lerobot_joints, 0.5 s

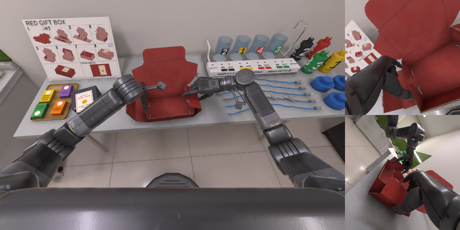R joints 32 28 -26 82 100 -73 -87, 480 -96 944, 22 51 -83, -15 86 49, 57, tips 15 -2 124, 15 95 126, 6 44 75, -10 40 66, -21 39 59. L joints 37 30 -50 115 17 -95 63, 457 129 943, 1 -3 -100, -99 -17 0, 59, tips 15 5 125, 15 -94 126, 6 -44 74, -10 -40 66, -21 -39 59. Torso joints 378. Base. Head 0 58. Camera 61 0 1455, 53 0 -85, 0 -100 0
{"right_j1.pos": 31.6, "right_j2.pos": 28.1, "right_j3.pos": -25.7, "right_j4.pos": 82.2, "right_j5.pos": 99.5, "right_j6.pos": -72.7, "right_j7.pos": -86.7, "right_grip.pos": 59, "right_thumb_x.pos": 15.1, "right_thumb_y.pos": -2.3, "right_thumb_z.pos": 124.4, "right_index_x.pos": 15.1, "right_index_y.pos": 95.2, "right_index_z.pos": 125.6, "right_middle_x.pos": 6.0, "right_middle_y.pos": 43.8, "right_middle_z.pos": 74.7, "right_ring_x.pos": -9.5, "right_ring_y.pos": 40.2, "right_ring_z.pos": 66.4, "right_little_x.pos": -21.4, "right_little_y.pos": 39.3, "right_little_z.pos": 59.4, "left_j1.pos": 37.5, "left_j2.pos": 30.2, "left_j3.pos": -49.7, "left_j4.pos": 115.4, "left_j5.pos": 16.7, "left_j6.pos": -95.0, "left_j7.pos": 63.1, "left_grip.pos": 61, "left_thumb_x.pos": 14.6, "left_thumb_y.pos": 4.7, "left_thumb_z.pos": 124.7, "left_index_x.pos": 14.7, "left_index_y.pos": -94.1, "left_index_z.pos": 126.0, "left_middle_x.pos": 6.4, "left_middle_y.pos": -43.6, "left_middle_z.pos": 74.4, "left_ring_x.pos": -9.9, "left_ring_y.pos": -40.4, "left_ring_z.pos": 65.8, "left_little_x.pos": -21.3, "left_little_y.pos": -39.2, "left_little_z.pos": 59.2, "t1.pos": 377.6, "forward.pos": 0.0, "left.pos": 0.0, "turn_left.pos": 0.0, "pan.pos": 0.0, "tilt.pos": 58.0}

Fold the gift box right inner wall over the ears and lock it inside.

{"right_j1.pos": 31.6, "right_j2.pos": 28.0, "right_j3.pos": -25.7, "right_j4.pos": 82.2, "right_j5.pos": 99.5, "right_j6.pos": -72.7, "right_j7.pos": -86.7, "right_grip.pos": 59, "right_thumb_x.pos": 15.3, "right_thumb_y.pos": -2.0, "right_thumb_z.pos": 124.5, "right_index_x.pos": 15.2, "right_index_y.pos": 95.4, "right_index_z.pos": 125.6, "right_middle_x.pos": 6.0, "right_middle_y.pos": 43.8, "right_middle_z.pos": 74.8, "right_ring_x.pos": -9.5, "right_ring_y.pos": 40.2, "right_ring_z.pos": 66.5, "right_little_x.pos": -21.0, "right_little_y.pos": 39.4, "right_little_z.pos": 58.6, "left_j1.pos": 37.1, "left_j2.pos": 30.4, "left_j3.pos": -50.0, "left_j4.pos": 115.3, "left_j5.pos": 16.7, "left_j6.pos": -93.8, "left_j7.pos": 62.6, "left_grip.pos": 44, "left_thumb_x.pos": 14.5, "left_thumb_y.pos": -6.3, "left_thumb_z.pos": 124.7, "left_index_x.pos": 14.5, "left_index_y.pos": -85.7, "left_index_z.pos": 125.7, "left_middle_x.pos": 6.4, "left_middle_y.pos": -43.6, "left_middle_z.pos": 74.1, "left_ring_x.pos": -9.9, "left_ring_y.pos": -40.4, "left_ring_z.pos": 65.4, "left_little_x.pos": -21.0, "left_little_y.pos": -39.4, "left_little_z.pos": 58.9, "t1.pos": 377.6, "forward.pos": 0.1, "left.pos": 0.0, "turn_left.pos": 0.0, "pan.pos": 0.0, "tilt.pos": 58.0}
